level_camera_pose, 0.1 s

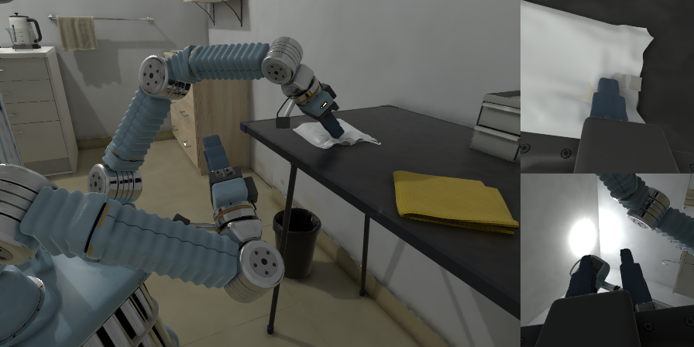R -81 202 545, -33 -54 77, -7 83 55, 30. L 186 234 764, 63 74 24, 36 0 -93, 0. Camera 1104, 1 41 91, 100 -1 0
R480551386467446577493583555030 L547558441563574524536500407000

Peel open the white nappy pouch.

L547558441562574524536500407000
